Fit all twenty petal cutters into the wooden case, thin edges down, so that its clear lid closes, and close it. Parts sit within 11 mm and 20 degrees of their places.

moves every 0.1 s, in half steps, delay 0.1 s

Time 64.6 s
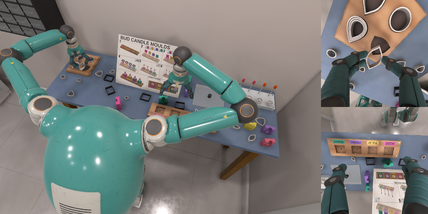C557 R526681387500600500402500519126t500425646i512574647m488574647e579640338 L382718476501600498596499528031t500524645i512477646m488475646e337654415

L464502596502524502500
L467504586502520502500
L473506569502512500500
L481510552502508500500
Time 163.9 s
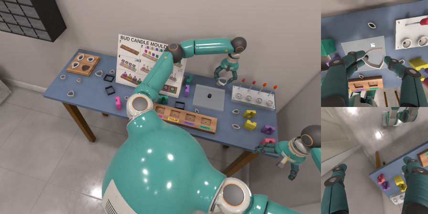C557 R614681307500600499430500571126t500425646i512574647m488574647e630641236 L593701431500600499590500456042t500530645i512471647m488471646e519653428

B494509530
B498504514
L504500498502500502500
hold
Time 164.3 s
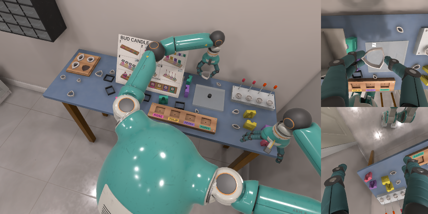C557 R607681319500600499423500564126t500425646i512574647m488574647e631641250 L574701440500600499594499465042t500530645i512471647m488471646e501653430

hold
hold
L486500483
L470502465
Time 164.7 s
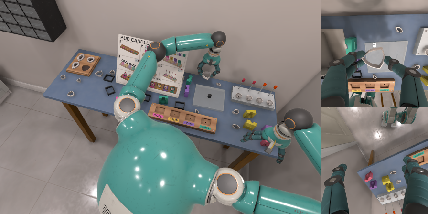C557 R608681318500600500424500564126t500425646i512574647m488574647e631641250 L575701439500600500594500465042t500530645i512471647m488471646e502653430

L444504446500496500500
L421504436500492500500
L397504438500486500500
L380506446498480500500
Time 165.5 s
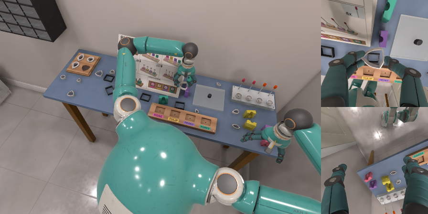C557 R608681318500600500424500564126t500425646i512574647m488574647e631641249 L536702420500600501599500485042t500530645i512471647m488471646e464651435

L362504510498462502500e354482447
L361506517498460502500e356478427
L364506522498460500500
L364504528498462500500
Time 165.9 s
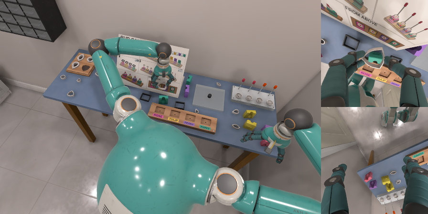C557 R608681318500600500424500564126t500425646i512574647m488574647e631641249 L507703422500600500599500514042t500530645i512471647m488471646e432647424

L367504534500462502500
L367504536500462502500
L367504540500462500500e435484394
L368504546500462500500e450492409
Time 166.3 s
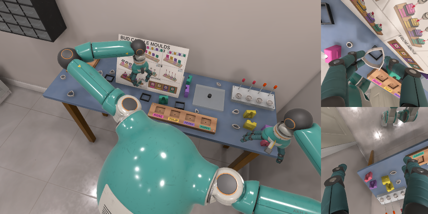C557 R608681318500600500424500564126t500425646i512574647m488574647e631641250 L478704428500600499591500541042t500530645i512471647m488471646e409641400

L371506552500460500500e466494427
L373506554500460502500e480492444
L375504555500462502500e488494461
L376504559500462502500e494498481
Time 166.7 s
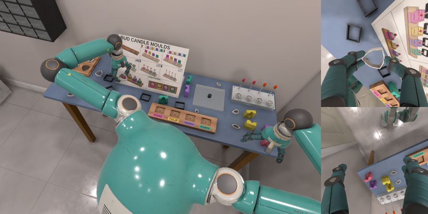C557 R608681318500600500424500564126t500425646i512574647m488574647e631640249 L450705439501600499575500566042t500530645i512471647m488471646e400639383

L376504565500462502500e500500498
L378506567500462502500e503502514
L381506571500462500500e509506529
L383506573502464500500e515508543
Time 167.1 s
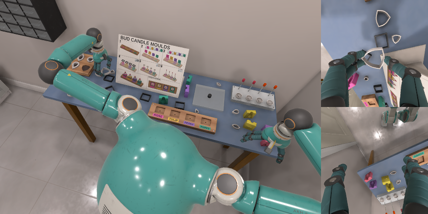C557 R608681318500600500424500564126t500425646i512574647m488574647e631641249 L423706452500600499554501584042t500530645i512471647m488471646e400639382

L387510574500468502500e520516558
L393512576500472502500
L409522570500480502500
L424534560502488502500
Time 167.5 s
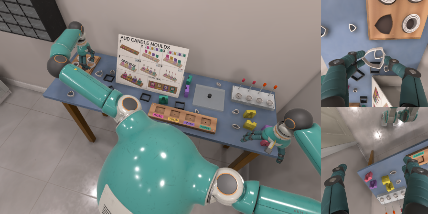C557 R608681318500600500424500564126t500425646i512574647m488574647e631640249 L398708467501600499531501595042t500530645i512471647m488471646e404642394

L445544548502492500500
L467554534
L484552522
L493540511
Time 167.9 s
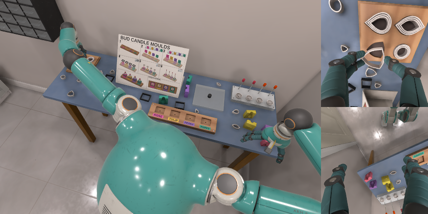C557 R608681318500600500424500564126t500425646i512574647m488574647e631641249 L385717477501600499525501597042t500530645i512471647m488471646e413649409

L496524504500500502500
hold
L500504500
L502502500
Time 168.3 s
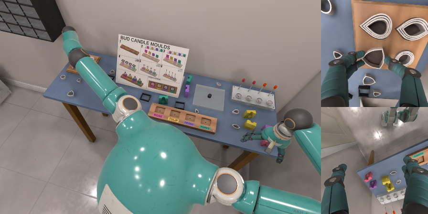C557 R608681318500600500424500564126t500425646i512574647m488574647e631641250 L383722478500600499525501597042t500530645i512471647m488471646e416651413

hold
hold
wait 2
L502502500
L504502500
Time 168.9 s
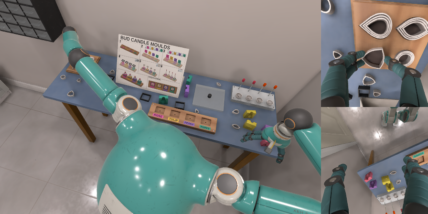C557 R608681318500600500424500564126t500425646i512574647m488574647e631641250 L384723478500600499525501597042t500530645i512471647m488471646e416650413

L504502500
L502504500
hold
L500506502
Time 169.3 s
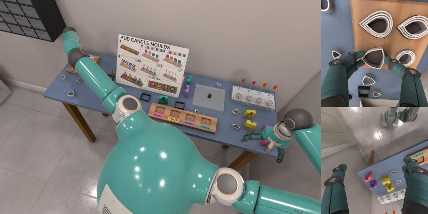C557 R608681318500600500424500564126t500425646i512574647m488574647e631641250 L384723478500600499525501597042t500530645i512471647m488471646e416650412

hold
L500502500
hold
hold
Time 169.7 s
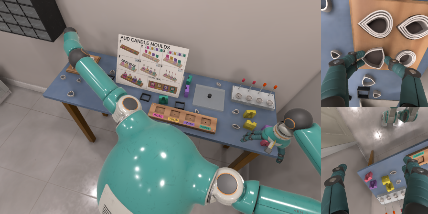C557 R608681318500600500424500564126t500425646i512574647m488574647e631641250 L384724478500600499525501597042t500530645i512471647m488471646e416651413

L500502500t500493499i500506499m500505499
Lt500498500i500502500m500502500
Lt500501500i500499500m500499500
Lt500502500i500498500m500498500
L500496500t500503500i500496500m500496500
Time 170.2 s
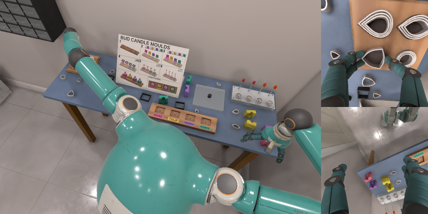C557 R608681318500600500424500564126t500425646i512574647m488574647e631641250 L384724478500600499525501597045t500532646i512470647m488470647e416651413

L500490500t500504500i500495500m500495500
L504470496
L511448489
L529428471
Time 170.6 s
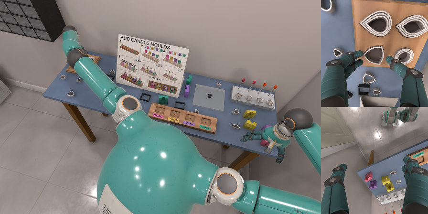C557 R608681318500600500424500564126t500425646i512574647m488574647e631641250 L385720478500600499525501597053t500535646i512466647m488465647e415650411

L551420454
L570438442
L586462437500500500500
L604480433
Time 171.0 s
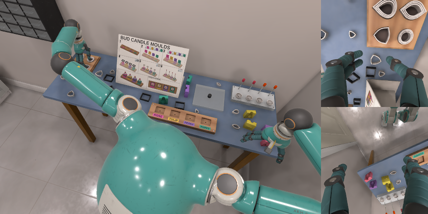C557 R608681318500600500424500564126t500425646i512574647m488574647e631640250 L397706468500600500525500597054t500536646i512465647m488465647e406642396

L619490427e481478438
L629498426e487486451
L635500427e493488469
L638502431498500498500e501490488
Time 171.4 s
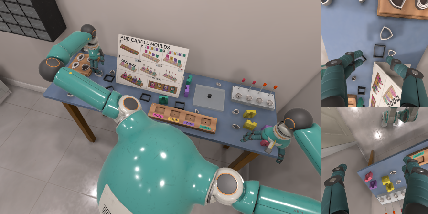C557 R608681318500600500424500564126t500425646i512574647m488574647e631641250 L422704453499600501525500597054t500536646i512465647m488465647e401637382

L638504435e505494506
L640504439e511500527
L643502443e517504546
L643504445e525510568
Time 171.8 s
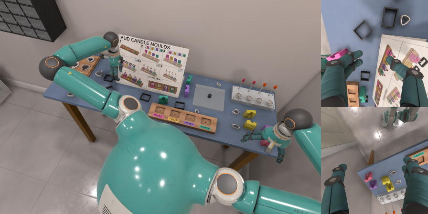C557 R608681318500600500424500564126t500425646i512574647m488574647e631641250 L451703439499600501525499597054t500536646i512465647m488465647e402635382

L645502446e537518589
L645502448e551528605
L644502451
L642500455
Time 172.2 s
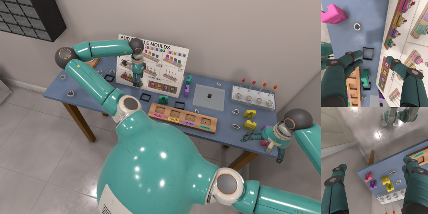C557 R608681318500600500424500564126t500425646i512574647m488574647e631641250 L482704428500600500525500597054t500536646i512465647m488465647e410639400

L644500455
L642500459e640554610
L644500459e658548590
L647500460e666538567
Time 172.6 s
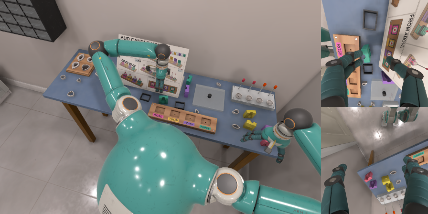C557 R608681318500600500424500564126t500425646i512574647m488574647e631641250 L513704419500600500525500597054t500536646i512465647m488465647e435650426

L645502461500502500500e667530543
L647500462e663520521
L647500462
L647498464500500498500
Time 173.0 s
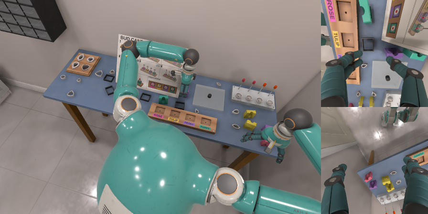C557 R608681318500600499424500564126t500425646i512574647m488574647e631640250 L544704411499600499525501597054t500536646i512465647m488465647e471657436

L647500466
L647500468
L647500468
L646504471
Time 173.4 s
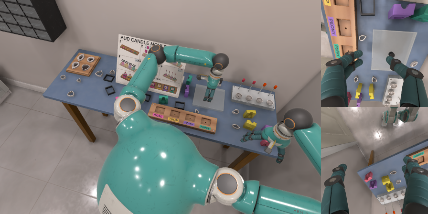C557 R608681318500600500424500564126t500425646i512574647m488574647e631640250 L576704404499600499525501597054t500536646i512465647m488465647e503658430

L640510473
L628518476
L609532483
L591544486
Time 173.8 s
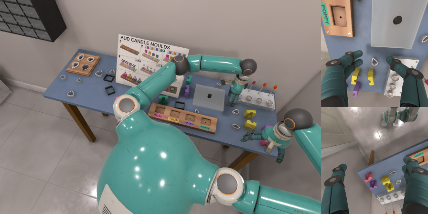C557 R608681318500600500424500564126t500425646i512574647m488574647e631640250 L604707398499600499525501597054t500536646i512465647m488465647e529658412

L569556491
L550564495
L530558499
L516544500
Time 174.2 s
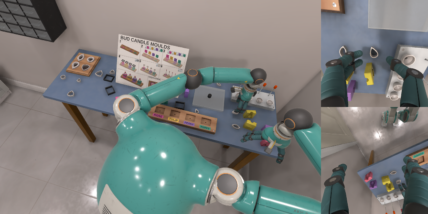C557 R608681318500600500424500564126t500425646i512574647m488574647e631640250 L617719396499600500525501597054t500536646i512465647m488465647e542662395

L506524503
L502512502
hold
L500502500
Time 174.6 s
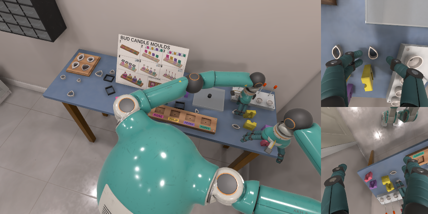C557 R608681318500600500424500564126t500425646i512574647m488574647e631640250 L619723396500600500525500597054t500536646i512465647m488465647e544666392

hold
hold
L500504498500504500500t500497500i500503500m500503500
L498508496500506500500t500495500i500505500m500505500
L498514498t500495500i500505500m500505500
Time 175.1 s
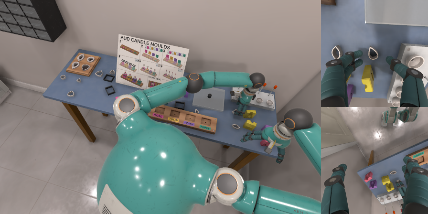C557 R608681318500600500424500564126t500425646i512574647m488574647e631640250 L619724395500600500527500596052t500535646i512466647m488466647e544666392

L500516500500502500500t500495500i500506500m500505500
L500520498t500495500i500506500m500505500
L500522498t500495500i500506500m500505500
L500520500t500495500i500506500m500505500
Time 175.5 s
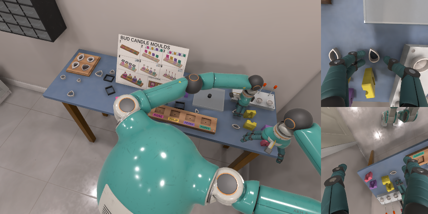C557 R608681318500600500424500564126t500425646i512574647m488574647e631640250 L618728395500600500529500596039t500529646i512473647m488472647e544668392

L500512502t500495500i500506500m500505500
Lt500495500i500506500m500505500
L500502500t500495500i500506500m500505500
Lt500495500i500506500m500505500
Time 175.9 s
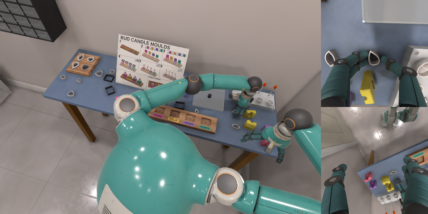C557 R608681318500600500424500564126t500425646i512574647m488574647e631640250 L618730395500600500529500596027t500523646i512480647m488477647e544669392

Lt500495500i500506500m500505500
Lt500495500i500506500m500505500
Lt500498499i500502499m500501499
Lt500495498i500504498m500503499
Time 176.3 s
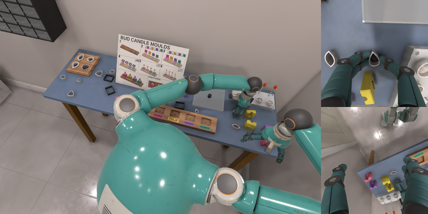C557 R608681318500600500424500564126t500425646i512574647m488574647e631640250 L618730395500600500529500596020t500520646i512484648m488481647e544669392

Lt500491496i500506497m500506498
L500496500i500507497m500507498
L500476500t500491497m500507498
L498450500
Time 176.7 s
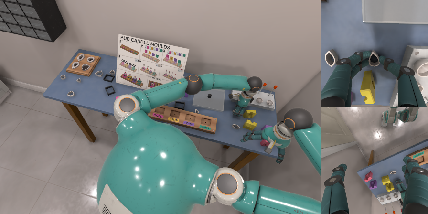C557 R608681318500600500424500564126t500425646i512574647m488574647e631640250 L618730395500600500529500596018t500518645i512485647m488481647e544669392

L486420499
L470400499
L448394499
L428402500
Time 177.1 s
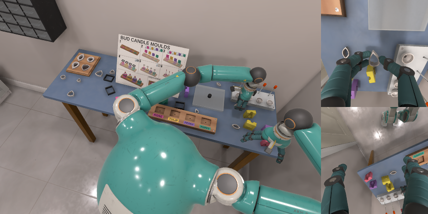C557 R608681318500600500424500564126t500425646i512574647m488574647e631640250 L614712395500600500529500596018t500518645i512485646m488481647e541661397

L407432500
L393462499
L398486501
L411498499
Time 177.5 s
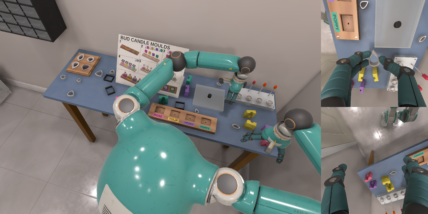C557 R608681318500600500424500564126t500425646i512574647m488574647e631640249 L594699395501600500529499596018t500518645i512485646m488481647e526654415

L434510499
L454516499
L478514498
L492506501
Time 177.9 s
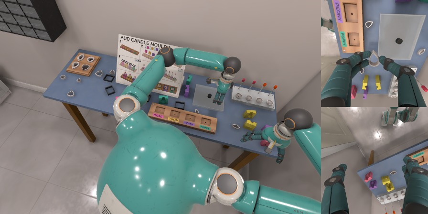C557 R608681318500600500424500564126t500425646i512574647m488574647e631640249 L581700395501600500529500596018t500518645i512485646m488481647e514656424

hold
L500500500
hold
B500502502
B498506505
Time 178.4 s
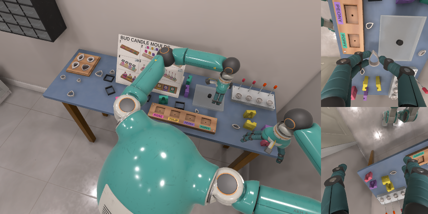C557 R608681318500600500424500564126t500425646i512574647m488574647e631640250 L581701395500600500529500596018t500518645i512485646m488481647e514656424

B496512510
B494518515
B493524519
B492528523
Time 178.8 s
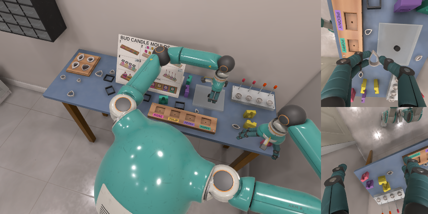C557 R603681323500600500422500562126t500425646i512574647m488574647e628640255 L574701399500600500526500597018t500518645i512485646m488481647e506656426

B491531526
B489534528
B489535529
Li500506498m500508497 B489536530
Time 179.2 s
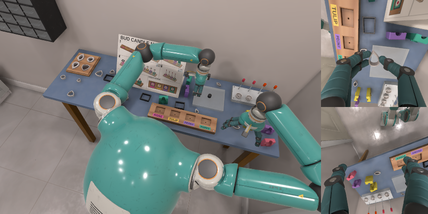C557 R588681336500600500417500556126t500425646i512574647m488574647e618640270 L554701409500600500519500598018t500518645i512485646m488481647e484656432

B489536530
B489535529
B489532527
B490530525
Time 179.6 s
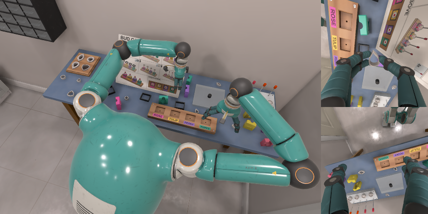C557 R570681350500600499413500549126t500425646i512574647m488574647e605640287 L529701420500600499510501600018t500519645i512485646m488481646e457656436

B492527522
B494522519
B495517514
B496512510
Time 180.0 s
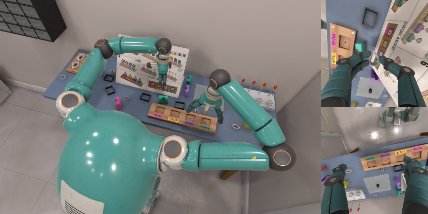C557 R554681359500600499410500543126t500425646i512574647m488574647e595640298 L509701426500600499503501600018t500519645i512485646m488481646e437656437

B498505505
hold
hold
hold
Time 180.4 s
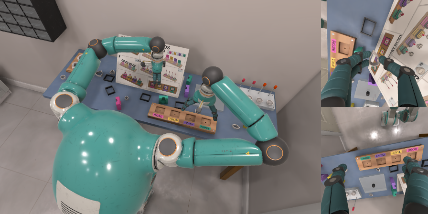C557 R550681361500600500409500541126t500425646i512574647m488574647e592640301 L504701427500600500501500600018t500519645i512485646m488481646e431656437

hold
L496500500
L480502502
L458506504
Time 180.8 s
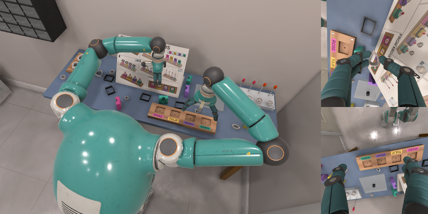C557 R551681361500600500409500541126t500425646i512574647m488574647e592640301 L504701427500600500501500600018t500519645i512485646m488481646e431656437

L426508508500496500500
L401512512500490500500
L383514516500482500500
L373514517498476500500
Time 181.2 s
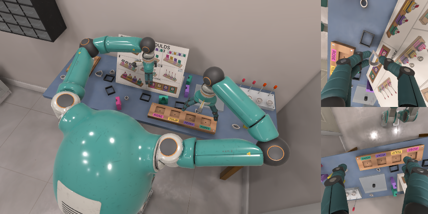C557 R551681361500600500409500541126t500425646i512574647m488574647e592640301 L489702429500600500498500600018t500519645i512485646m488481646e416657440

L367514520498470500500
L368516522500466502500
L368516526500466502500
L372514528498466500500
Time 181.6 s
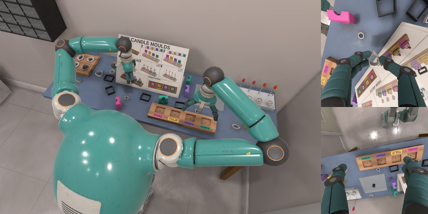C557 R551681361500600500409500541126t500425646i512574647m488574647e592640301 L461706433501600500476500597018t500519645i512485646m488481646e387658437

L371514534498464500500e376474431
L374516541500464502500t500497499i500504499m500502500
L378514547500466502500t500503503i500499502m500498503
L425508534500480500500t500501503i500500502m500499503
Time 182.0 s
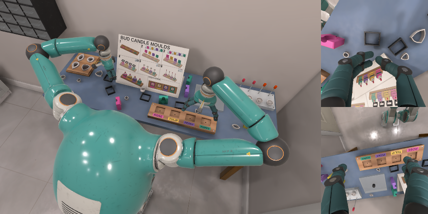C557 R551681361500600500409500541126t500425646i512574647m488574647e592641301 L434709440501600500452501588003t500510643i512491645m488489644e361654423

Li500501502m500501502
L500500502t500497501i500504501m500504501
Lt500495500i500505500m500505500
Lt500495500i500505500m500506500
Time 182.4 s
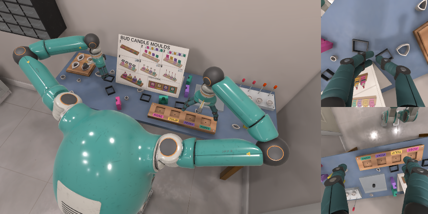C557 R551681361500600500409500541126t500425646i512574647m488574647e592641301 L424710445501600500445501583004t500511646i512491647m488488647e354652417

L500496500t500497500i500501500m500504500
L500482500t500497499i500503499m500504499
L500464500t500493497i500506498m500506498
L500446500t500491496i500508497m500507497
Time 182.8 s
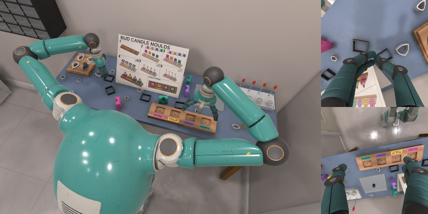C557 R551681361500600500409500541126t500425646i512574647m488574647e592641301 L424708445501600500445500583000t500507646i512495647m488494647e354651417

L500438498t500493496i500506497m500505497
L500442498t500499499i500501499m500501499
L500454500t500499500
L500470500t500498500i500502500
